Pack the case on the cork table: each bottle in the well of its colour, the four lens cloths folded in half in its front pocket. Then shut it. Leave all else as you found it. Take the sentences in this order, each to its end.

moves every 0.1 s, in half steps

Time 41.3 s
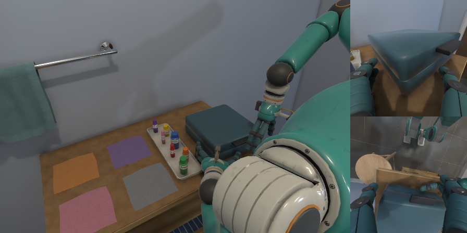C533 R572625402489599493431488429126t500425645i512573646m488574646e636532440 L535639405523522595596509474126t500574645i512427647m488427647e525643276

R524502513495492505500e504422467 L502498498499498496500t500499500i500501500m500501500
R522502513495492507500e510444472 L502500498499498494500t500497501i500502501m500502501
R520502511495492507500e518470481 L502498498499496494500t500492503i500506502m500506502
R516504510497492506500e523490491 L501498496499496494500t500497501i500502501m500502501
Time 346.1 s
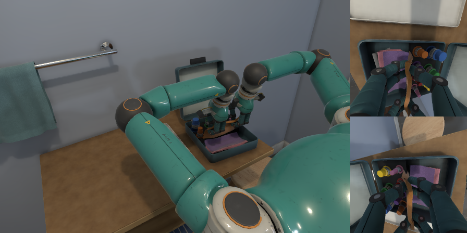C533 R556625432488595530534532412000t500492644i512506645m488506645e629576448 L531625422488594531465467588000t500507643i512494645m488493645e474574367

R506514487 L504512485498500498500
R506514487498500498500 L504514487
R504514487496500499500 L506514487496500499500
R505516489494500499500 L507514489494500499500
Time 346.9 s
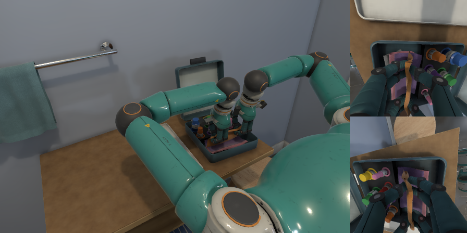C533 R558632427490597522535524410000t500492644i512506645m488506645e629578449 L533632416491597523464476590000t500507643i512494645m488493645e473578368

R505516491489500495500 L505516491491500495500
R503516492489500495500 L503516492489500495500e500506502
R503516494489500495500 L503516492487500496500e500506502
R503516494489500495500 L503516494489500495500e503508504
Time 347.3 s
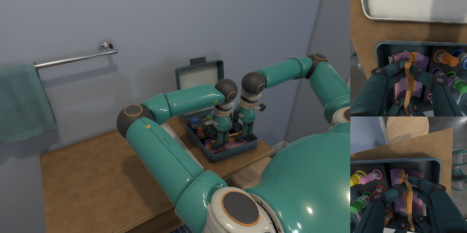C533 R559635425494599514536516408000t500492644i512506645m488506645e629580449 L534636414494599515463484592000t500507643i512494645m488493645e473579369

R503514494489500495500 L503514495491500495500
R503510495 L501510496494500497500
R502508498496500499500 L501506496496500499500
L500504498
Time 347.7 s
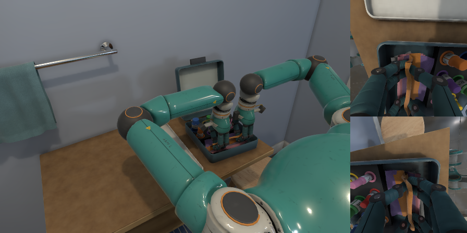C533 R559638424496599510536510407000t500492644i512506645m488506645e629582450 L535638413496599510463489592000t500507643i512494645m488493645e473581369

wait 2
L500500500
hold
Rt500501500i500501500m500500499 L500500502t500499500i500499500m500500499
R499500504t500496501i500504501m500504501 L499500504t500504501i500496501m500496501
Rt500487502i500513502m500513502 L497500505t500513502i500487502m500488502
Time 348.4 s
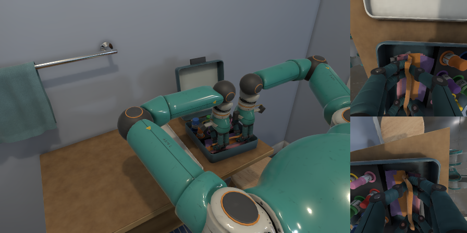C533 R559638424496599510536510407000t500492644i512508645m488507645e629582450 L535638414496599510463489592000t500508644i512492645m488492645e473581369

R499500504m500513501 L499500504t500514502i500488501m500488502
R498496502t500491501m500510501 L498496502t500509501m500491501
R500492500i500504500 L500492500
R500488498 L502488498t500501500
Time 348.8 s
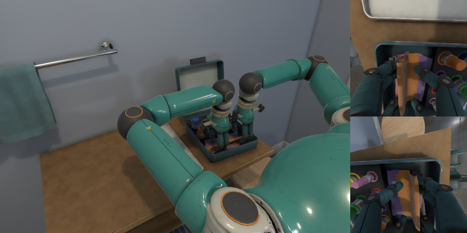C533 R559637424496599510536510407023t500479646i512519647m488519647e629582450 L534637414496599510463489592023t500521646i512481646m488481647e473581369

R501486496 L501484496
R503484494 L503482494
R503482494 L503482492
R505480491 L505482489
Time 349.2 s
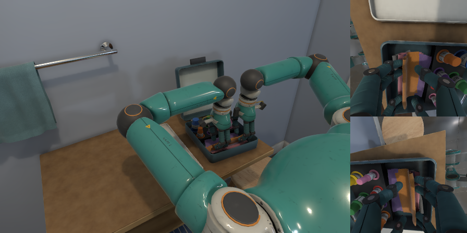C533 R559633423496599510536510407024t500479646i512520647m488520647e630580449 L535633413496599511463489592024t500521646i512480646m488480647e473579369

R504480487 L505480489
R504478487 L505478489
R505480489 L505480489
R503488495 L503488494
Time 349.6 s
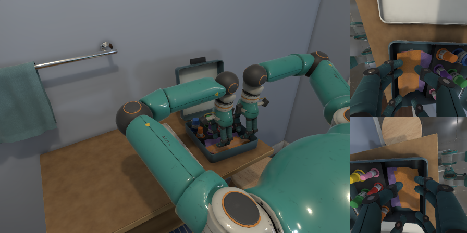C533 R560629421496599510536511407024t500479646i512520647m488520647e629578449 L536629410496599511463489592024t500521646i512480646m488480647e473576368

L500496498
R500500500
hold
R500498500 L500498500
R498488502 L498488500
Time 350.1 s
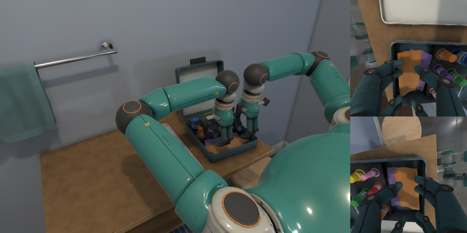C533 R561628420496599510536510407024t500479646i512520647m488520647e629577449 L536628410496599510463489592024t500521646i512480646m488480647e473576368

R498478502 L496476499
R499466504 L491466493
R499454506t500496500i500504500m500504500e501476494 L486458490t500504500i500496500m500496500
R495450509502500500500t500488500i500512500m500512500e497470492 L480458485498500500500t500512500i500488500m500488500
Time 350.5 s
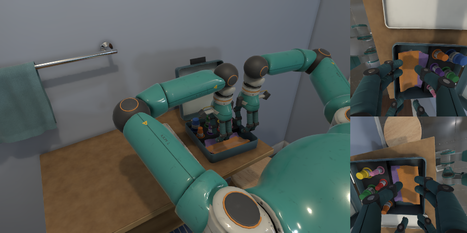C533 R560621421496599509536510407025t500478646i512521647m488521647e629574448 L534621409496599511463489592025t500522646i512480647m488479647e472572366

R491450511504500501500t500480500i500520500m500519500 L473462480t500517500i500482500m500483500
R488450516504498501500i500517500m500517500 L464472475t500514500i500486500
R487450520506498503500 L457478470
R485454520508500503500 L453482466
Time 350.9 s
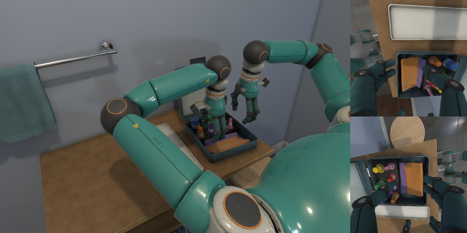C533 R558610425494599513537514408062t500460646i512539647m488539647e628569447 L526614403496599510463489592058t500538646i512463647m488464647e466570359

R483454523508500503500 L453482466498498498500
R483454525508500503500 L453484466
R483454525508498503500e493472491 L453484466498500500500m500499500
R483456523508498503500e496464486 L453484466
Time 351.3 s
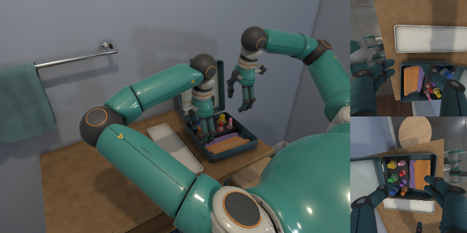C533 R555599430492598519537520409065t500459646i512540647m488541647e625565445 L516610396497600509462490592059t500539646i512463647m488463647e458569349

R483454523510500503500e492470489 L453484464498500500500
R481454525510500503500e489478491 L453484464
R481456525508500503500e490474489 L453484466
R480458527506500503500e494474489 L453488464498498500500
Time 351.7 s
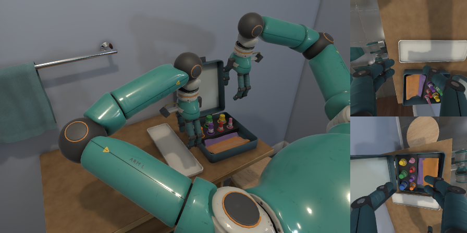C533 R551589436490596525537527411065t500459646i512541647m488541647e623559443 L505607388497600508462491592060t500539646i512463647m488462647e452569338

R478462529506498503500e488478489 L454490462
R474466532506498503500e483488494 L454494462
R472468534e477490495 L454496462
R470472534502500502500e473492496 L452498462
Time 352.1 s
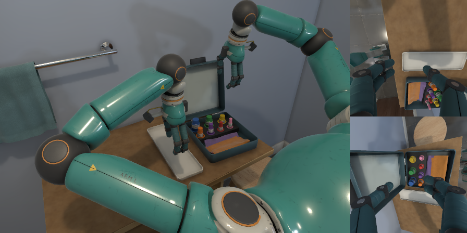C533 R545581443488595528537531412065t500459646i512541647m488541647e619555441 L495605380497600508461492592060t500539646i512463647m488462647e447570325

R469474537504500501500e471490494 L452498462
R469476539 L454498462
R469476539 L454498460
R469476539502500502500 L454498460
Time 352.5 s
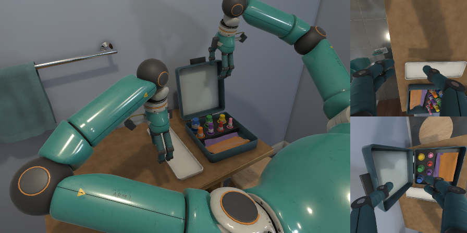C533 R539576451488595530537532413065t500459646i512541647m488541647e613553440 L485605371497600508461492592060t500539646i512463647m488462647e444571310

R469476539 L454498462
R469478539 L454500462
R469482539502500500500 L454498462
R473486538504500501500 L457498464
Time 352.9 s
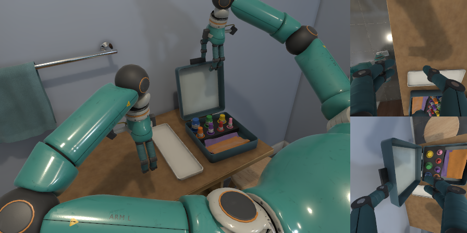C533 R532571460488594530537533413065t500459646i512541647m488541647e604552438 L475605363497600508461492592060t500539646i512463647m488462647e445572296

R476492534 L463498469
R481496527 L472500476
R487498520 L479500483
R493498511
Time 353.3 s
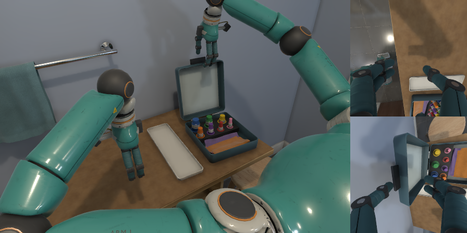C533 R528570466487594531537534413065t500459646i512541647m488541647e599552437 L468605357497600508461492592060t500539646i512463647m488462647e446572287

hold
hold
R500500500 L500500500
R498500502
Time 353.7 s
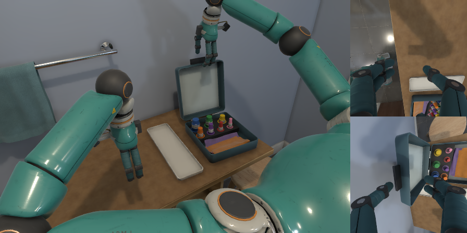C533 R528570466487594532537534413065t500459646i512541647m488541647e599552437 L468605357497600508461492592060t500539646i512463647m488462647e447572286

R496502513500502500500
R493506521
R491512523498500498500
R493516521496500499500t500501500i500499500m500499500
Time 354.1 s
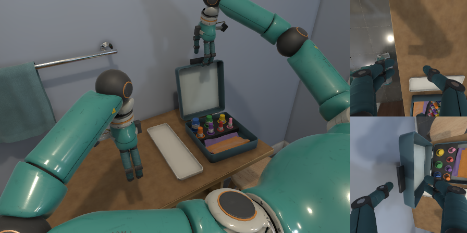C533 R526571470487594531536533413065t500459646i512541647m488541647e597553437 L468605357497600508461492592060t500539646i512463647m488462647e447572286

R494520515t500504500i500497500m500497500e494502501
R495520511498500498500t500503500
R499518504496500499500t500503500
R500518500496500499500i500497500m500497500
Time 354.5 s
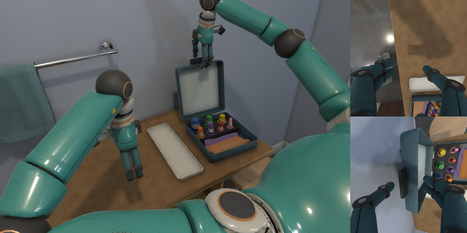C533 R525575472488595528536530412060t500461646i512538647m488538647e596554437 L468605357497600508461492592060t500539646i512463647m488462647e447572286

R500514500496500499500t500503499
R502510498496500499500t500501500
R501506496495500497500
R503500494495500497500
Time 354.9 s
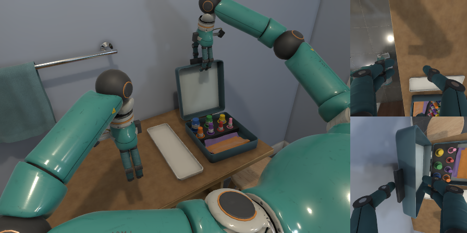C533 R526578472490596525537527411056t500463646i512536647m488536647e595555437 L468604357497600508461492592060t500539646i512463647m488462647e447572286

R503496492494500497500
R503492492492500497500t500501500i500499500
R503492492492500497500t500505499i500496499m500497499
R505492489492500497500t500507499i500495499m500495499
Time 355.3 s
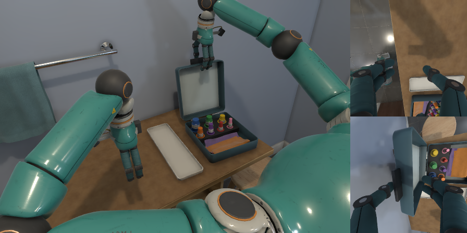C533 R526577470492598519537521410054t500464646i512535647m488536647e593555436 L468605357497600508461492592060t500539646i512463647m488462647e447572286

R505490489489500495500t500507499i500495499m500494499
R505490489487500494500t500503500i500498500m500498500
R505490489487500494500t500503499i500498500m500498500
R505490489489500493500t500500499i500500501m500501500e483486480
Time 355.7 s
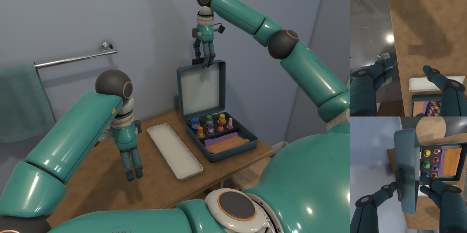C533 R527575467496599510538511408044t500469645i512531646m488531646e589553434 L468605357497600508461492592060t500539646i512463647m488462647e447572286

R506492487489500495500t500502500i500499500m500499500e488480484
R506492485489500495500t500499500i500501500m500501500e491480481
R506492487489500495500t500502500i500499499m500499500e491480479
R506492487492500497500t500499500i500501500m500501500e494482485
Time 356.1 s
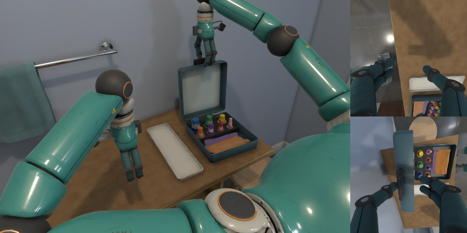C533 R529573464499600502539502408044t500469645i512531646m488531646e586549429 L468605357497600508461492592060t500539646i512463647m488462647e447572286

R506494487t500502500i500499500m500499500e510490497
R506496487t500499500i500501500m500501500
R506498487t500502500i500499500m500499500
R506500487t500499500i500501500m500501500
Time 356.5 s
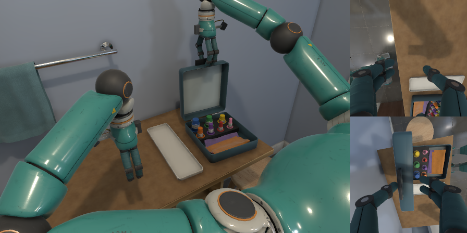C533 R530572461500600500538500408044t500469645i512530646m488531646e589547430 L468604357497600508461492592060t500539646i512463647m488462647e447572286

R506498487t500502500i500499500m500499500
R506498487
R506500485t500507499i500494499m500494499
R506500485
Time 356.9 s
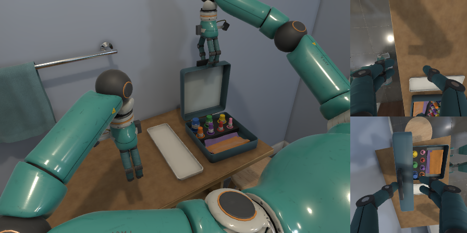C533 R531572458500600500538500408040t500472645i512529646m488530646e592547431 L468605357497600508461492592060t500539646i512463647m488462647e447572286

R504500487502500500500t500506499i500495500m500494500
R505500489t500505499i500496500m500495500
Rt500504500i500496500m500496500
Rt500504500i500496500m500496500
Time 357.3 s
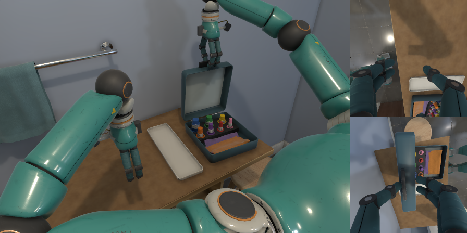C533 R532572456500600501538501408028t500478644i512523645m488523645e595546432 L468605357497600508461492592060t500539646i512463647m488462647e447572286

Rt500504500i500496500m500496500
Rt500504500i500496500m500496500
Rt500504499i500496499m500496499
Rt500504499i500496499m500496499
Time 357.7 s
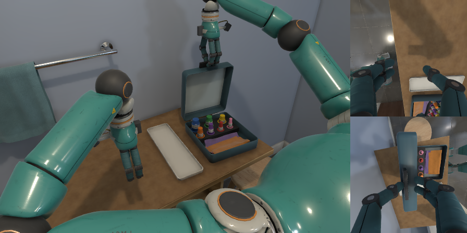C533 R532572456500600501538501408019t500482644i512518645m488519645e595546432 L468605357497600508461492592060t500539646i512463647m488462647e447572286

Rm500497500
Rt500503499i500497500m500497500
R501502496505500503500t500507498i500494499m500495499
R503506492509500505500t500508498i500494499m500494499
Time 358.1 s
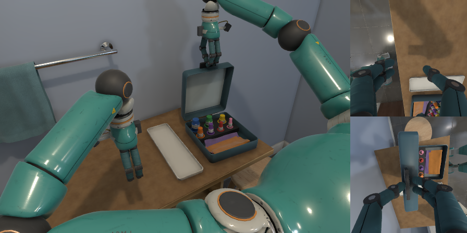C533 R532572456499600503538503408011t500486643i512514644m488515645e596546432 L468605357497600508461492592060t500539646i512463647m488462647e447572286

R507504489509500505500t500495503i500504502m500504502
R508502485506500503500t500491504
R508504483506500503500t500490504i500506503e529492502
R509504479506500503500t500496501i500503501e531492502
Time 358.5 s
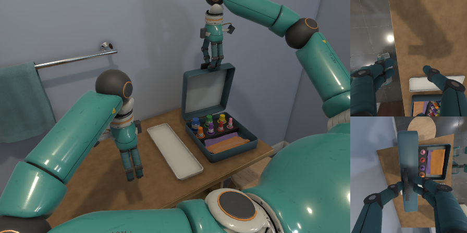C533 R534573453496600509538510408019t500481646i512517647m488517646e602545433 L468605357497600508461492592060t500539646i512463647m488462647e447572286

R511504476506500503500i500501500e531494502
R511504474509500505500t500501499
R510506472509500505500
R512508472509500505500t500499500i500502500m500502500
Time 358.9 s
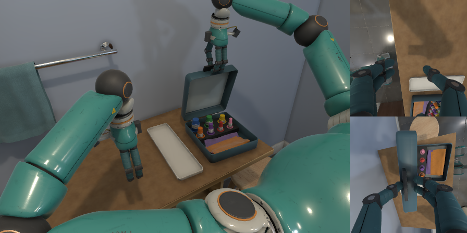C533 R536574447493599516538517409021t500480645i512518647m488518647e609544434 L468605357497600508461492592060t500539646i512463647m488462647e447572286

R513508474509500505500
R512510472508500503500m500502500
R512510472510500503500t500498500i500502500m500502500
R512510472511500505500e517506506
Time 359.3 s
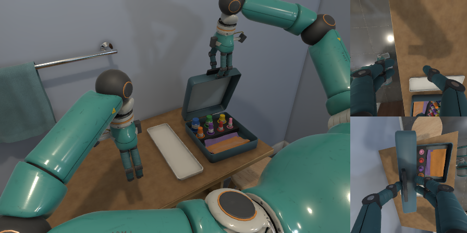C533 R538576441490597524537525411025t500479646i512520647m488520647e614543434 L468605357497600508461492592060t500539646i512463647m488462647e447572286

R512512472509502505500t500497500i500503500m500503500e515510508
R512514472509506505500t500499500i500502500m500502500
R512514472511508505500t500496500i500503500m500503500
R512516472510508503500t500497500i500501500m500501500e503508506
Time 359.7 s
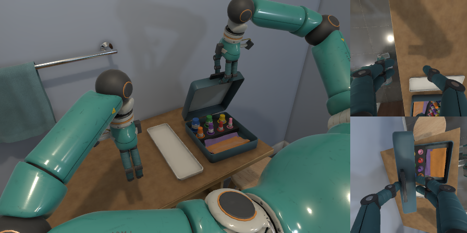C533 R541578435487594532533534412030t500476646i512523647m488523647e618544435 L468604357497600508461492592060t500539646i512463647m488462647e447572286

R513518474508508503500t500495500i500503500m500503500e497512508
R511518476508508503500i500502500m500502500e500502502
R513518476508508503500t500495500i500504500m500504500
R513520476508508501500i500502500m500502500
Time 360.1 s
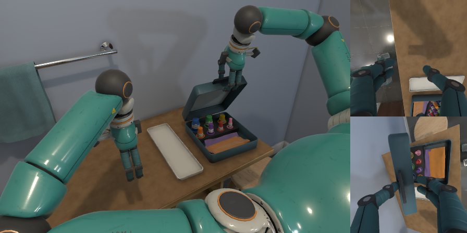C533 R543582430487591540526542413037t500471645i512526647m488526647e618545435 L468604357497600508461492592060t500539646i512463647m488462647e447572286

R511522476508508501500t500494500i500504500m500504500
R511524476506508501500
R508518485504506501500
Rt500501500
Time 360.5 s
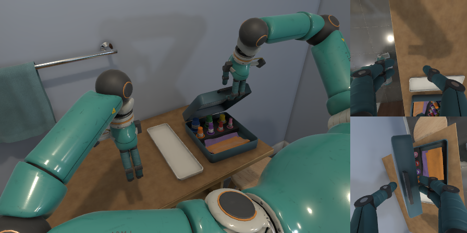C533 R546586425489588545521547414046t500466645i512529647m488529647e617544435 L468605357497600508461492592060t500539646i512463647m488462647e447572286

Rt500503500
hold
Rt500501500i500501500m500501500
R503506494502502500500
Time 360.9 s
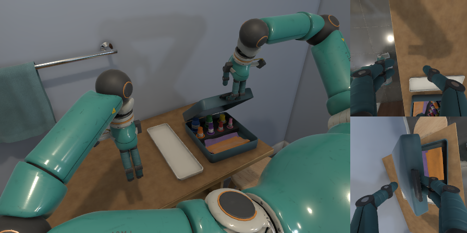C533 R546586425489588546521547414045t500469645i512530647m488531647e617544434 L468605357497600508461492592060t500539646i512463647m488462647e447572286

R508516483504504499500t500499500i500502499m500501499
R511522478506506501500t500498500i500502500m500502500
R511524478506508501500
R511524478506508501500t500497500i500503500m500503500
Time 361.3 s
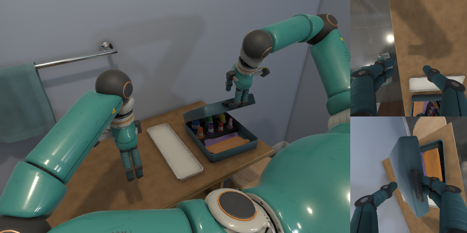C533 R548591420491586550516551416048t500467645i512532647m488533647e615543434 L468604357497600508461492592060t500539646i512463647m488462647e447572286

R509526479508506501500t500498500i500502500m500501500
R509526481508506501500t500497500i500503500m500503500e484490490
R510528483506508501500
R510528483506508501500t500498500i500502500
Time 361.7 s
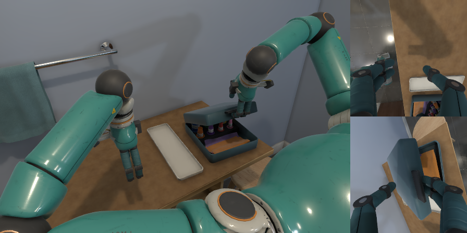C533 R550597416493583556511556418054t500464645i512535647m488536647e612542432 L468605357497600508461492592060t500539646i512463647m488462647e447572286

R508528483506506501500t500498500i500502500m500501500
R506528485504506499500t500496500i500504500m500503500
R506528487504506499500
R507526489504506499500
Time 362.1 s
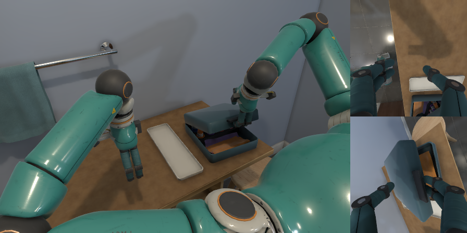C533 R551603413495580559507560420060t500461645i512538647m488538647e606541431 L468604357497600508461492592060t500539646i512463647m488462647e447572286

R507526489502506500500i500502500m500501500
R507526489502506500500t500498500i500502500m500502500
R507526491502506500500i500502500
R505524493502504500500
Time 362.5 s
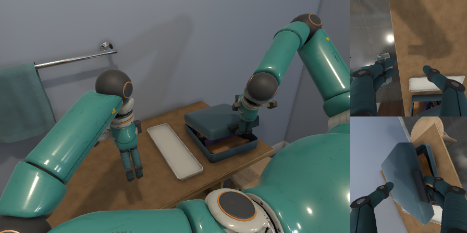C533 R553609411498579561504561421064t500459645i512540647m488540647e601542430 L468605357497600508461492592060t500539646i512463647m488462647e447572286

R503522494
R501520494500502500500e487500496
R501518496t500498500i500502500m500501500
R502514498500502500500
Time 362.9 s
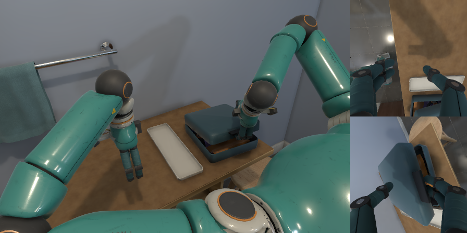C533 R553613410499579561503561421066t500458645i512541647m488541647e598543430 L468605357497600508461492592060t500539646i512463647m488462647e446572286

R502512498m500501500
Rm500501500
R500502500
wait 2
R500502500
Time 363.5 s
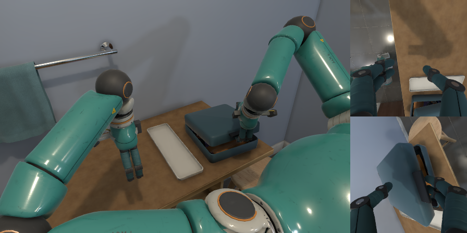C533 R553614410499579561502561421068t500457645i512542647m488542647e597543430 L468604357497600508461492592060t500539646i512463647m488462647e447572286

R502506498500502502500
R502510498
R502510498500502500500
R502510498
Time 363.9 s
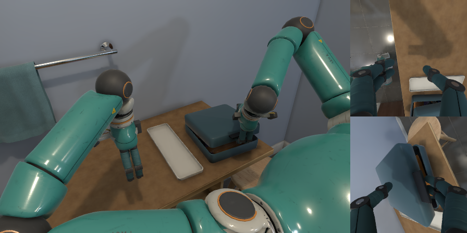C533 R554616409499579561501561421068t500457645i512542647m488543647e596544430 L468605357497600508461492592060t500539646i512463647m488462647e447572286

R502510498
R502512498m500499499
R502512498
R502510498
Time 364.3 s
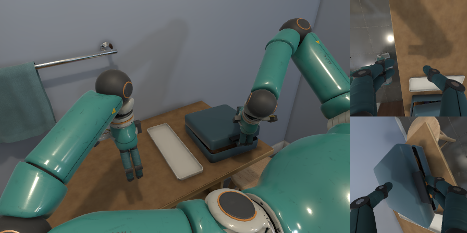C533 R554619409499579561501561421067t500457645i512542647m488542646e594545430 L468605357497600508461492592060t500539646i512463647m488462647e447572286

R500510498
R500510498
R502512498
R502512498m500500501
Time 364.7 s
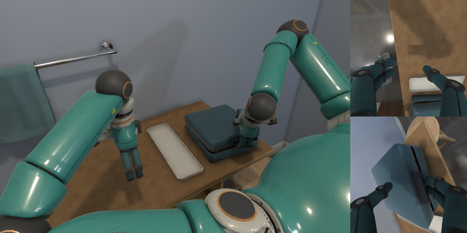C533 R554621408499579561501561421067t500457645i512542647m488542646e592546430 L468605357497600508461492592060t500539646i512463647m488462647e447572286

R500510498
R500510498
R502510500
R502510500
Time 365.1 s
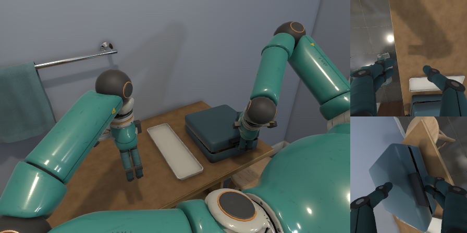C533 R554623408499579561501561421067t500457645i512542647m488542647e591547430 L468605357497600508461492592060t500539646i512463647m488462647e447572286

R500510500
R500508500
R500508500
R500508498
